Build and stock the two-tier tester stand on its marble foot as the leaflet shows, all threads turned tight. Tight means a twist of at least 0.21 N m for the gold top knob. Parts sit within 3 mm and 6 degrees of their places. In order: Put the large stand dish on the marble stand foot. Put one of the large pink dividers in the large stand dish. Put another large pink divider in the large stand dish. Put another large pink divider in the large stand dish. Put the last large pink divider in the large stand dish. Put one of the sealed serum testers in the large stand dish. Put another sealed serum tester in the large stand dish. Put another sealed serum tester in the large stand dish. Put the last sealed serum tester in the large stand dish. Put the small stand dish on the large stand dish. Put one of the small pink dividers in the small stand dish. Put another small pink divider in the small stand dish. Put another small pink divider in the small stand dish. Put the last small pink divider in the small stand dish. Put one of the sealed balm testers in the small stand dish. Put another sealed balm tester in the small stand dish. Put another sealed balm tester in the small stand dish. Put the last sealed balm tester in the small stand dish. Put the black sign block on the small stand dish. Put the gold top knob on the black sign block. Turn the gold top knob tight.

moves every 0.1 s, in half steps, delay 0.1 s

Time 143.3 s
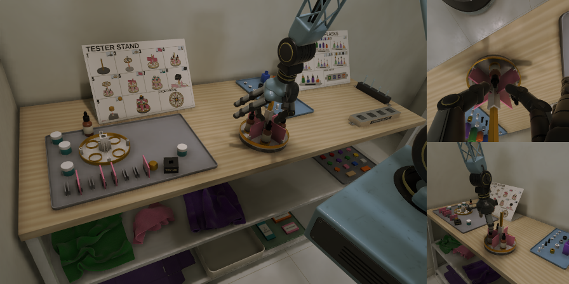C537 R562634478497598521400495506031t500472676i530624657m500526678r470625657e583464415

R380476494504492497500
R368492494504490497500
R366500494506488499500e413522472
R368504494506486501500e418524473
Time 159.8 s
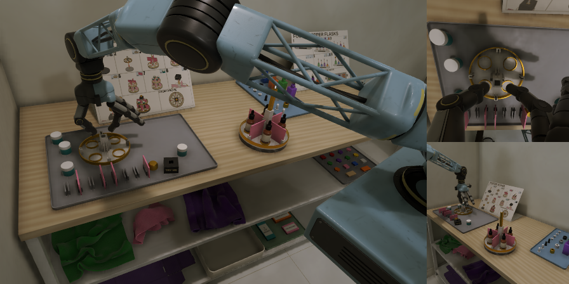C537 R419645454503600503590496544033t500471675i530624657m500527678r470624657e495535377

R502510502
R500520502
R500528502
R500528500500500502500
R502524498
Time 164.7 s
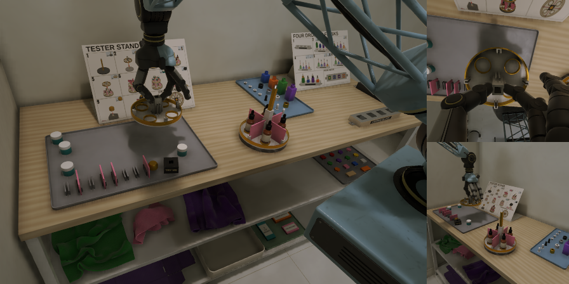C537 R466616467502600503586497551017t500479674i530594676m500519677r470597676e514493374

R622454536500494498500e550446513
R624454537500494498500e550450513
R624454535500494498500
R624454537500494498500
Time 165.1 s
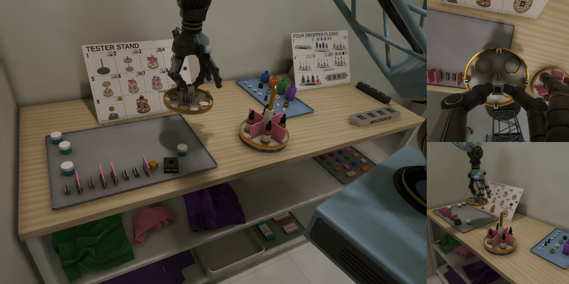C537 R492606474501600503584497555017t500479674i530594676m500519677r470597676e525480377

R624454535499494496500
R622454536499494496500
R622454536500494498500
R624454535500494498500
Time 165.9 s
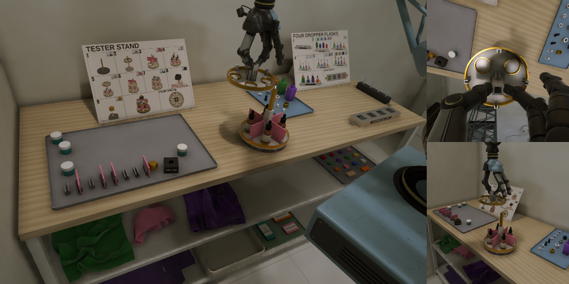C537 R543588488502600503578496562017t500479674i530594676m500519677r470597676e551463385

R597496527500494500500e530494528
R565530519e511506533
R532542510
R510534503500500498500
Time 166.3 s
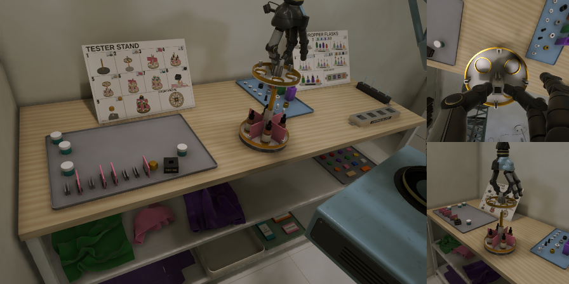C537 R564587494502600503576496565017t500479674i530594676m500519677r470597676e558461391

R502516498
R500504498
R500498500
hold
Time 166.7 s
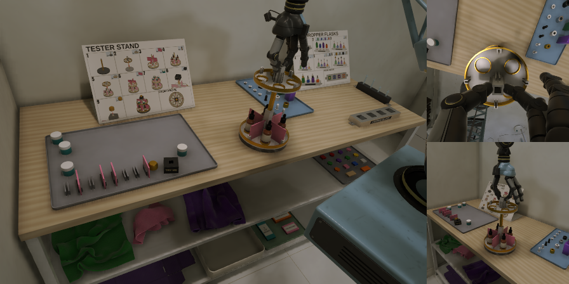C537 R565591494503600503576496565017t500479674i530594676m500519677r470597676e557462393

hold
hold
hold
R500510500
R500522498502498500500
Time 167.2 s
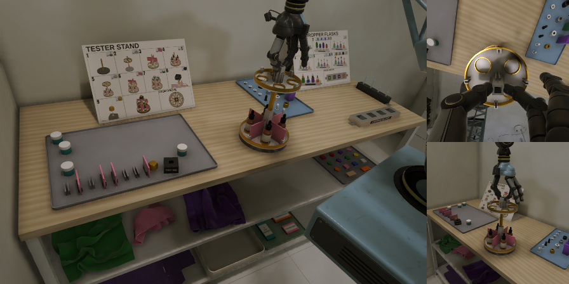C537 R565591494503600503576496565017t500479674i530594676m500519677r470597676e557462393

R500528498
R500526500
R500524500
R500526500
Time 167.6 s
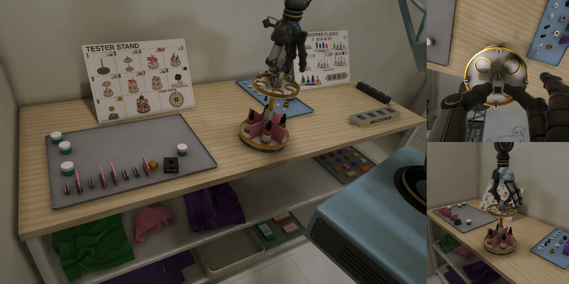C537 R565597494503600504575495566017t500479674i530594676m500519677r470597676e556464395

R500542500
R502560500
R500572500500498500500
R500572498
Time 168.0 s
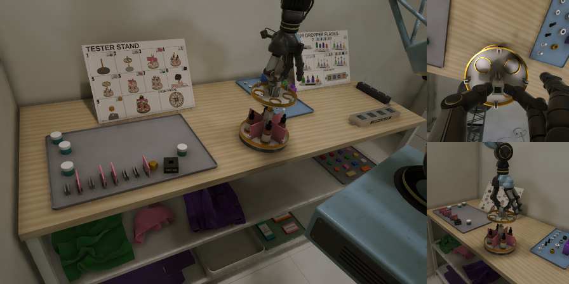C537 R565608494503600504575495566017t500479674i530594676m500519677r470597676e553467399

R502554500
R500536500
R500522500
R500516500
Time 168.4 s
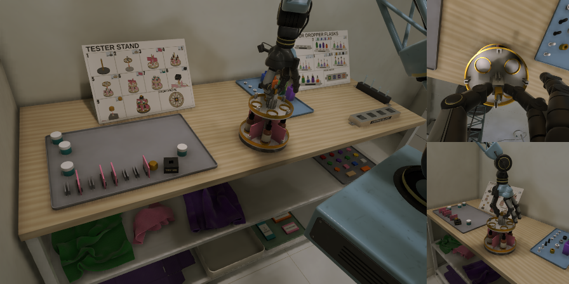C537 R565618494503600504574495567017t500479674i530594676m500519677r470597676e551472405

R500508500
hold
hold
hold
hold
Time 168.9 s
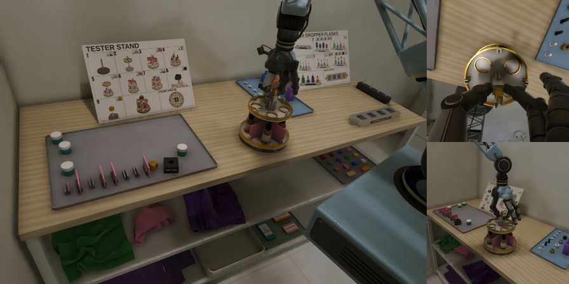C537 R565620494503600504574495567018t500479675i530594676m500520677r470597676e551473406

R500502500t500514495m500477491
Rt500500499m500499500
Rt500499500m500501500
hold
Rt500499500
Ri500502499m500501500r500502499
Rt500497500m500503500
Rt500497500
hold
Ri500513493m500502500r500513492
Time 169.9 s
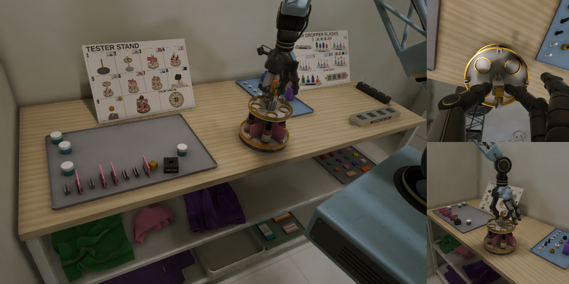C537 R565620494503600504574495567027t500474675i530596675m500524677r470599675e551473406

R500492500t500498501i500517491r500516490
R500478500t500498501i500521487m500502501r500516489
R500460500i500517489r500514489
R502444500i500511491r500511492e506478471
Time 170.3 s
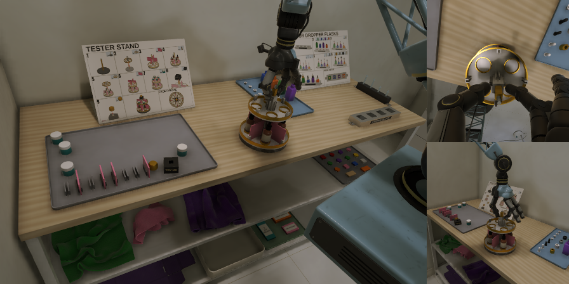C537 R565617494503600504574495567030t500472675i530615665m500526678r470615665e551472405

R500446500i500506495r500508494
R498460500t500499500i500503497
R500480500i500502498
hold
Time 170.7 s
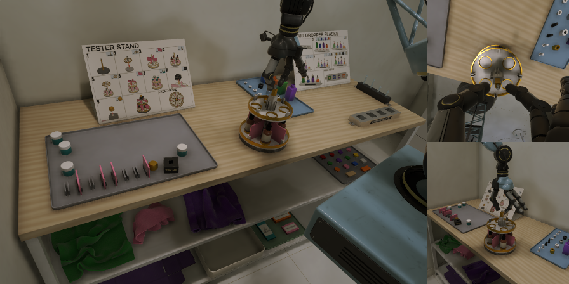C537 R565608494503600504574495567032t500472676i530623658m500527678r470625657e553468400

hold
R500500500i500501500
hold
hold
hold
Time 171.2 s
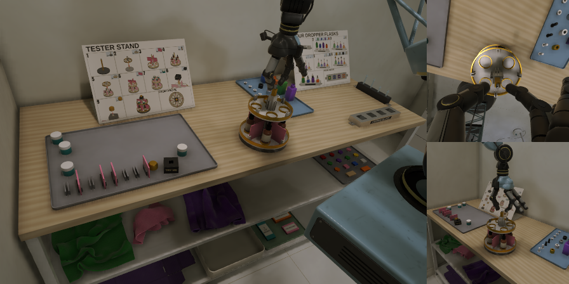C537 R565607494503600504574495567032t500471676i530626656m500527678r470625657e553468400

hold
hold
R500482498t500503500m500496500
R493462495t500507500m500493500
R465448479500502500500t500510500m500490500
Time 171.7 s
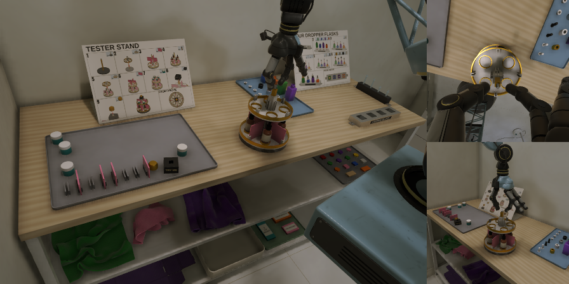C537 R565606494503600504574495567031t500472676i530625657m500526678r470625657e553467399

R432454459500504500500t500504500m500494500
R405484442502506498500t500505500m500494500
R394516434500506498500t500502499m500496498
R390536434500506498500t500511496i500497502m500484493r500497502e444518449
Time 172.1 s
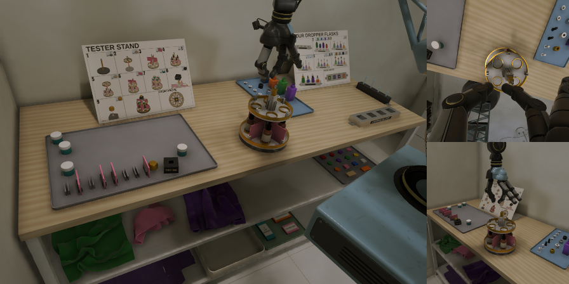C537 R553598487503600505576495564015t500479676i530625657m500517678r470625657e552463388

R390538436500508498500t500502500i500500499m500499500r500500499
R390538432500508498500t500502499i500500499m500497499r500500499
R390536432500508500500t500508497i500501500m500488495r500496504
R392538432500508500500t500497502i500505495m500503502r500502499
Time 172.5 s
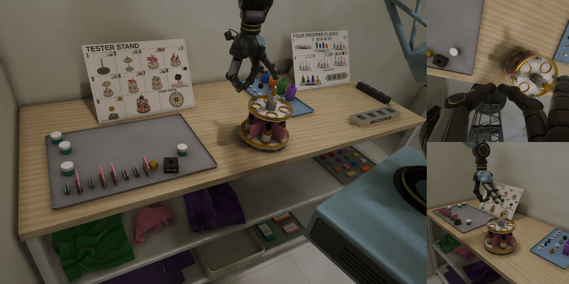C537 R530605473505600505580493560003t500484674i530619662m500511676r470623658e540467378

R390538432502508500500t500502500i500503497m500497500r500498502
R390538432502506500500t500497502i500504496m500508503r500502498e444536447
R392536432500506500500r500502498
R392536434500508500500m500507502
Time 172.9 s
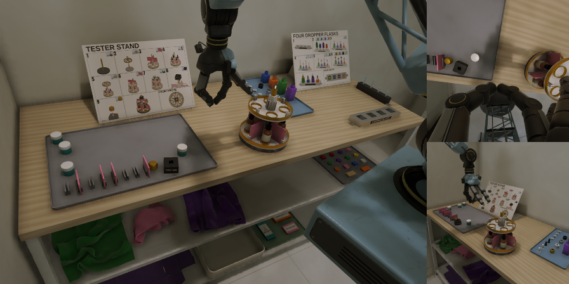C537 R506613459506600505583492555000t500485675i530623658m500508676r470621661e529474368

R390536434500508500500
R390538434500506500500
R392538434500506500500
R398544437502508500500r500503497e453556454
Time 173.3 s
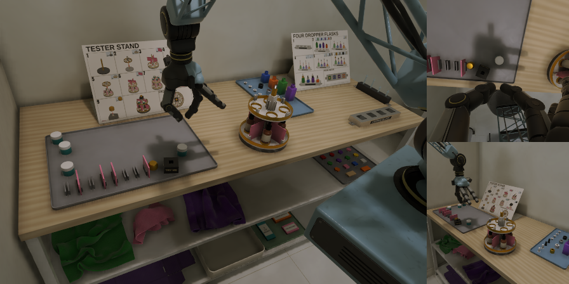C537 R483621446507600505586491551008t500483675i530624657m500515678r470622659e518483358

R407550442502508500500e454560460
R425564454e456562476
R445574467500502502500
R467580482500502502500
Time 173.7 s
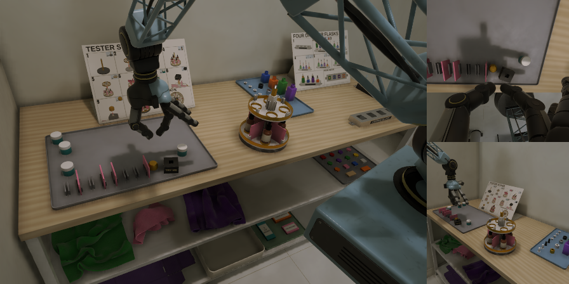C537 R464632434509599506588489546008t500483676i530624657m500515678r470622659e508496350

R483576490
R494558499
R500538500
R502516500
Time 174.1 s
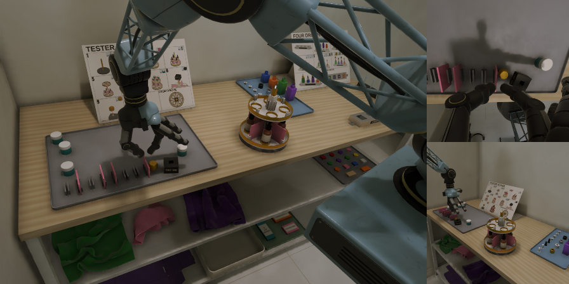C537 R458647431509599506588489546008t500483676i530624657m500515678r470622659e502506351

hold
hold
R502500500
hold
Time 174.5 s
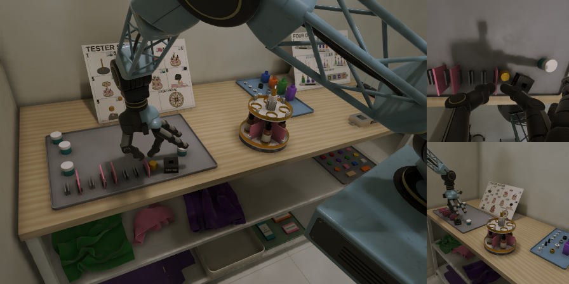C537 R459649431508599506588490546008t500483676i530624657m500515678r470622659e502507352

hold
hold
R500516500500502500500
R500532500498502500500
R500536500
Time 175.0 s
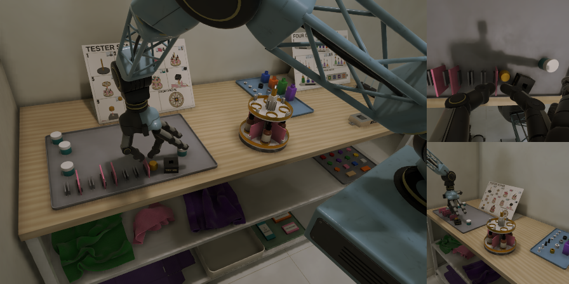C537 R459652431508599505589490545008t500483676i530624657m500515678r470622659e501508352

R500528502
R502516500
hold
hold
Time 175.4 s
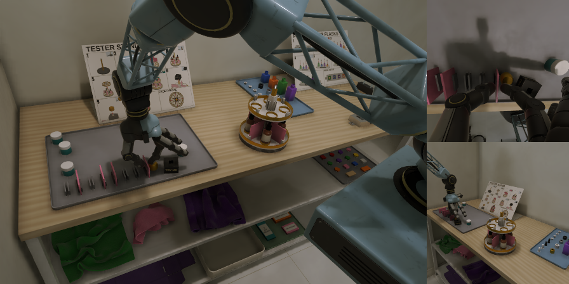C537 R459657431508600505589490545008t500483676i530624657m500515678r470622659e500512354

R500498500
Rt500501500m500499500r500503497
Rt500504500m500496500
hold
Rt500504500m500496500r500503497
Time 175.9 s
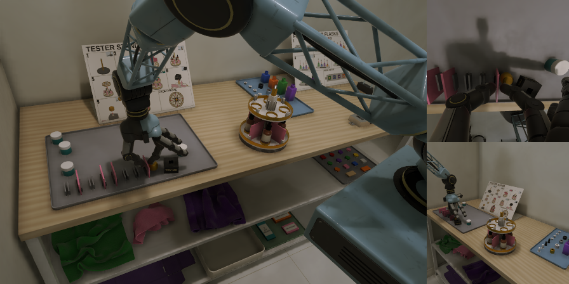C537 R459657431508600505589490545005t500485676i530624657m500513678r470622660e500511354

Rt500504500m500495500
Rt500501500m500497499
Rt500505498i500497503m500491496r500501499
Rt500509495i500494505m500485492r500497502
Rt500511495i500493506m500484492r500494505
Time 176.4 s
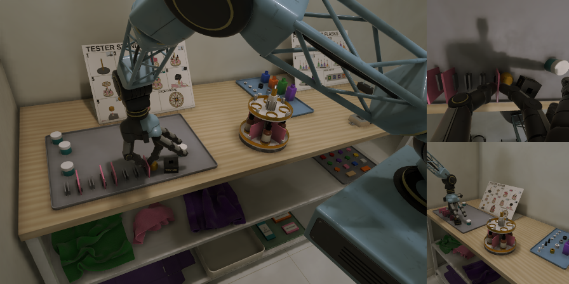C537 R459657431508600505589490545000t500487676i530624657m500511678r470620661e500511354

Rt500511495i500492506m500483492r500493505
Ri500492506m500484493r500495504
Ri500492506r500496503
Ri500492505r500495504
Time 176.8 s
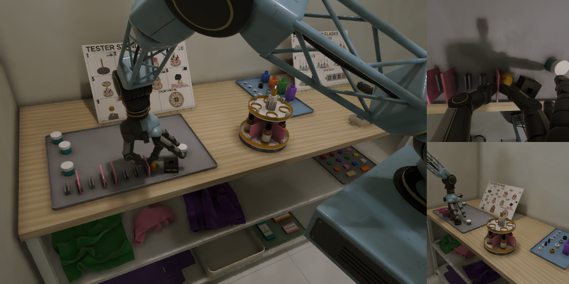C537 R459657431508600505589491545000t500488675i530615665m500510677r470612668e500511354

R500496500i500492505r500497502
R500482500i500492505
R502464502i500492505r500499500
R514438510i500492504e519462489
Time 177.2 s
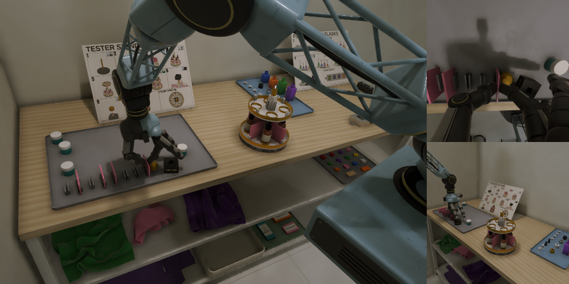C537 R459655431508600505589490545000t500488675i530605671m500510677r470608671e500511354

R530422524500498500500i500494503r500498501
R559424546500494498500i500495502r500495503
R584440569500490498500
R598450579500490498500
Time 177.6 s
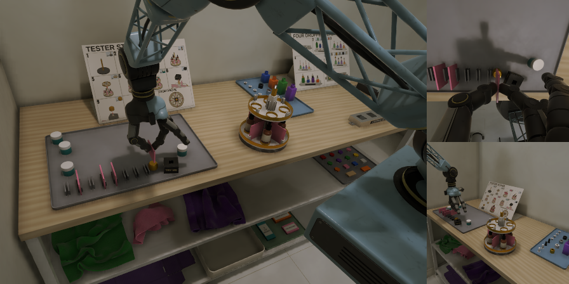C537 R465641436508600505588490547000t500488675i530597675m500510677r470605672e506500354

R598450577500490498500
R597448575500490498500e538456543
R598450577502490498500
R598450579502492498500
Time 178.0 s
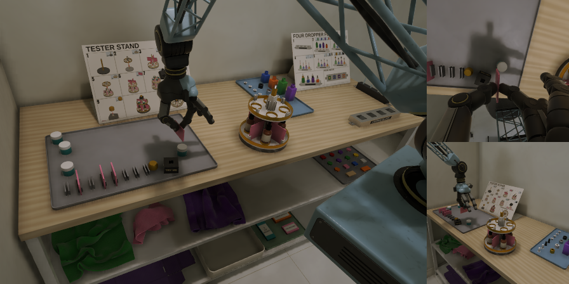C537 R485630452508600506584490553000t500488675i530595676m500510677r470602674e514489364

R598448579500492498500
R598448579500490498500
R598450577500490498500
R595452576502490498500
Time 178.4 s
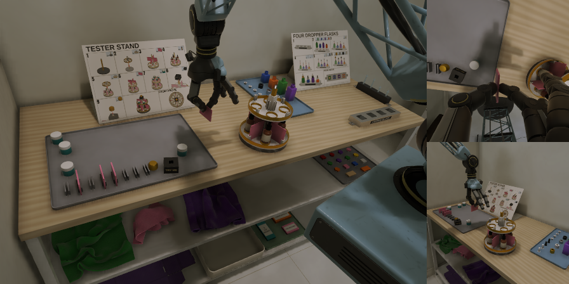C537 R506620468508599507580489559000t500488675i530595676m500510677r470602674e524481375

R595456574502492498500e540478543
R590464570500494498500e534484544
R588474567500494500500e533490546
R581484561e531494546
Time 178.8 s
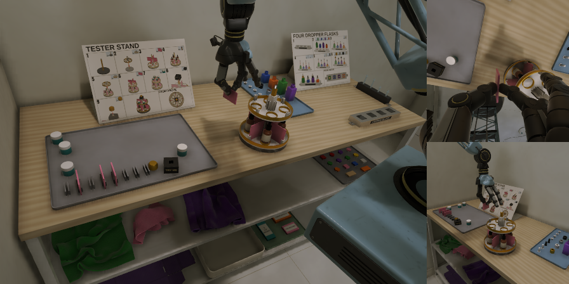C537 R526611483509599508576489564000t500488675i530595676m500510677r470602674e534475384

R578492556502498498500
R571498549502498498500
R567504545
R562506542
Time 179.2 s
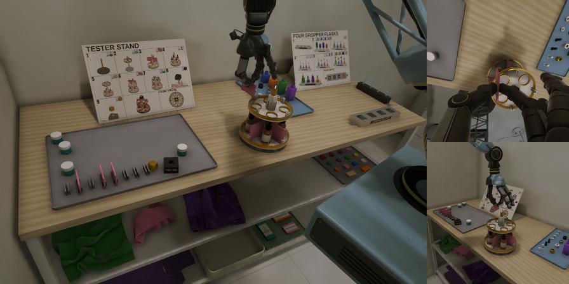C537 R542609495509599508574488566000t500488675i530595676m500510677r470602674e540474394

R558508538
R544508528
R531504520
R514500510
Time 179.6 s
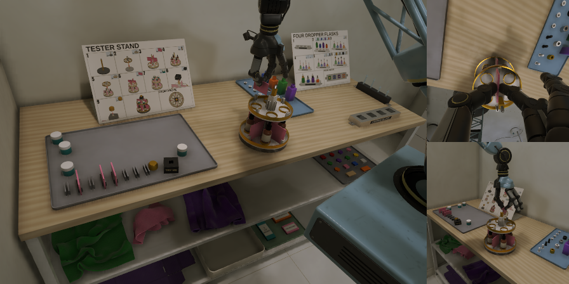C537 R554610503509599508574488566000t500488675i530595676m500510677r470602674e544476402

R505500503
hold
R500500500500498500500
hold
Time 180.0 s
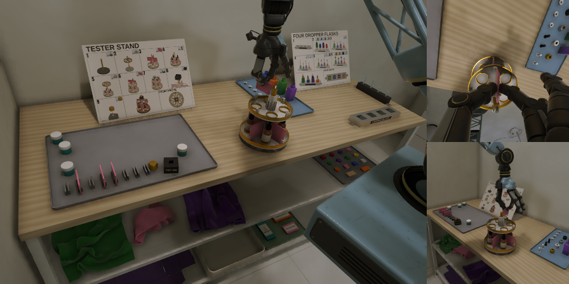C537 R556611504509599508574488566000t500488675i530595676m500510677r470602674e545476403

hold
hold
R503508494498500500500
R507516491496498499500
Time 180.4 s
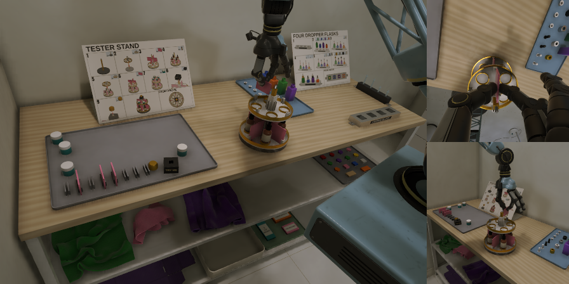C537 R556611504509599508574488566000t500488675i530595676m500510677r470602674e545476403

R505522493496498499500
R502524498495500497500
R502524500
R500524500498500498500
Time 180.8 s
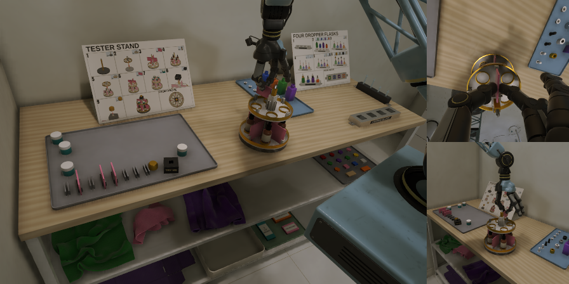C537 R557615503510599505573489567000t500488675i530595676m500510677r470602674e544478405

R502526500
R502528500502500502500
R502526500
R500518498503500504500
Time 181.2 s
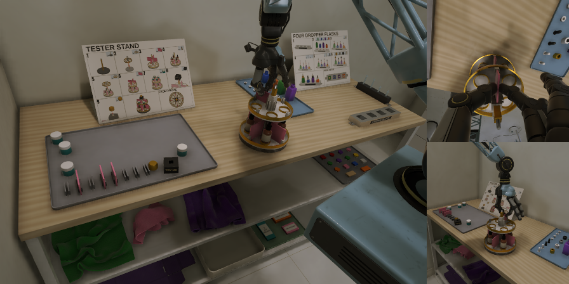C537 R557621503510599505573489567000t500488675i530595676m500510677r470602674e543481408

R500510498
hold
hold
hold
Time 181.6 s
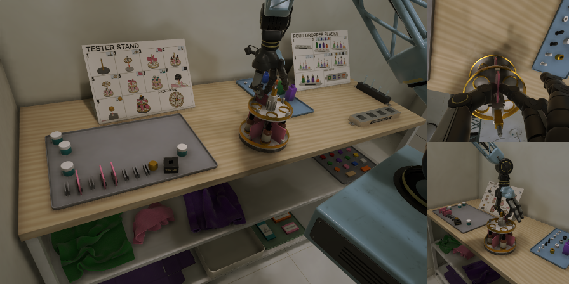C537 R557623502509599506573489567000t500488675i530595676m500510677r470602674e543481409

hold
Rt500506498m500492497
Rt500501500m500499500
Rt500499500m500501500
hold
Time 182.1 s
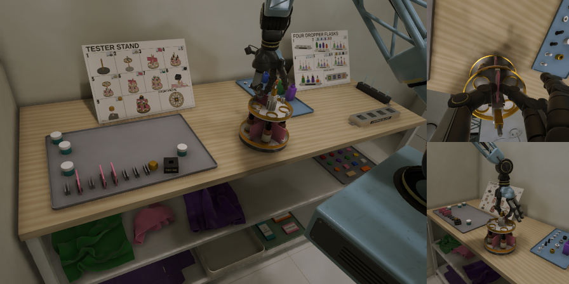C537 R557623502509599506573489567000t500487676i530595676m500511678r470602674e543481409

Rt500499499m500500499
Rt500499499m500501499
Rt500498500
Rt500498500m500502500
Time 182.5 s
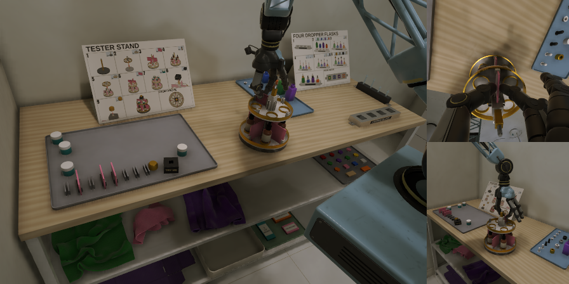C537 R557623502509599506573489567003t500486675i530595676m500512677r470602674e543481409

Ri500502499m500501500r500501499
Ri500515492m500501500r500512492
Ri500517491m500501501r500517488
Rt500499501i500516490r500516489
